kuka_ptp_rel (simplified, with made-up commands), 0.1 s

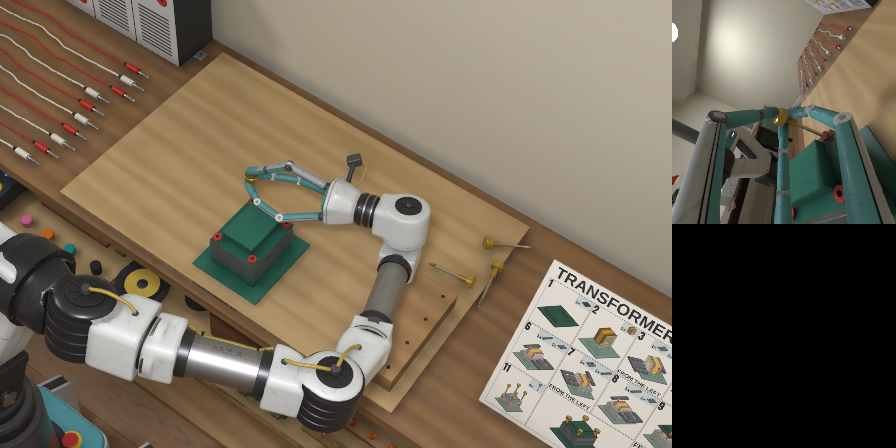R joints 88 70 -85 89 -10 87 -100, 524 -191 966, -28 96 -7, -1 -8 -100, 12, tips 0 -15 199, 10 5 198, -11 5 198. Torso joints 163. Base. Camera -334 -905 2343, 51 31 -80, 59 -80 6

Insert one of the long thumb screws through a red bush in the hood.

PTP_REL {A1 -0.21, A2 -0.11, A3 -0.03, A4 -0.20, A5 -0.06, A6 0.05, A7 -0.25}
GRIP(0.3)
